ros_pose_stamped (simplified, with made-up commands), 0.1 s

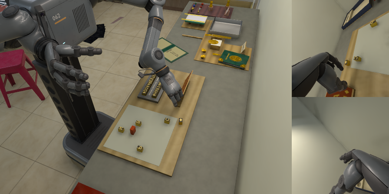R 514 -279 522, 89 43 -12, 44 -90 4, 96, tips 17 -13 122, 29 106 123, 6 107 125, -18 107 121. L 577 80 87, 21 19 -96, -85 52 -8, 19, tips 17 -22 124, 26 -71 125, 6 -43 75, -13 -40 66. Camera 864 -556 849, -39 56 -73, 85 53 -5
right_pose: {position: {x: 0.5144, y: -0.2789, z: 0.5220}, orientation: {x: -0.728, y: -0.180, z: -0.648, w: 0.134}}
right_gripper: {position: 0.0960}
right_thumb: {thumb_x: 0.0168, thumb_y: -0.0127, thumb_z: 0.1219}
right_index: {index_x: 0.0291, index_y: 0.1060, index_z: 0.1235}
right_middle: {middle_x: 0.0056, middle_y: 0.1070, middle_z: 0.1246}
right_ring: {ring_x: -0.0180, ring_y: 0.1068, ring_z: 0.1211}
left_pose: {position: {x: 0.5768, y: 0.0802, z: 0.0870}, orientation: {x: -0.491, y: 0.859, z: 0.032, w: 0.138}}
left_gripper: {position: 0.0188}
left_thumb: {thumb_x: 0.0168, thumb_y: -0.0219, thumb_z: 0.1237}
left_index: {index_x: 0.0257, index_y: -0.0709, index_z: 0.1247}
left_middle: {middle_x: 0.0056, middle_y: -0.0433, middle_z: 0.0747}
left_ring: {ring_x: -0.0131, ring_y: -0.0401, ring_z: 0.0662}

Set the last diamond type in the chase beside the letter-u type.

right_pose: {position: {x: 0.5144, y: -0.2787, z: 0.5221}, orientation: {x: -0.728, y: -0.180, z: -0.648, w: 0.135}}
left_pose: {position: {x: 0.6043, y: 0.0579, z: 0.0864}, orientation: {x: -0.428, y: 0.887, z: 0.025, w: 0.175}}
left_gripper: {position: 0.0186}
left_thumb: {thumb_x: 0.0169, thumb_y: -0.0219, thumb_z: 0.1229}
left_index: {index_x: 0.0255, index_y: -0.0710, index_z: 0.1247}
left_middle: {middle_x: 0.0056, middle_y: -0.0434, middle_z: 0.0743}
left_ring: {ring_x: -0.0133, ring_y: -0.0400, ring_z: 0.0656}
